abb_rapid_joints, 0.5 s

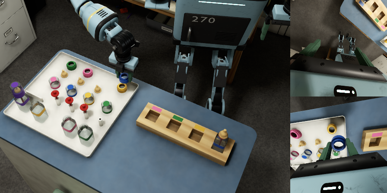R joints 103 86 -106 139 74 -77 -109, 287 -357 912, 0 -1 -100, 27 96 -1, 45. L joints 132 53 -72 134 127 -105 89, 273 207 1197, 0 0 -100, 0 -100 0, 110. Torso joints 470. Base. Camera 1186 -163 2019, -59 -7 -81, -12 99 0
T_ROB_R: MoveAbsJ [103.4,85.8,-105.8,138.9,73.7,-77.5,-109.1], vmax, fine, tool0;
T_ROB_R: g_MoveTo 44.7;
T_ROB_L: MoveAbsJ [131.6,52.5,-71.5,133.8,127.0,-104.8,88.7], vmax, fine, tool0;
T_ROB_L: g_MoveTo 110.0;
Set_torso [470.1];
Set_base [0.0,0.0,0.0];

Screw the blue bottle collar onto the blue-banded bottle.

T_ROB_R: MoveAbsJ [110.5,61.2,-104.0,133.0,82.4,-80.8,-107.7], vmax, fine, tool0;
T_ROB_R: g_MoveTo 36.9;
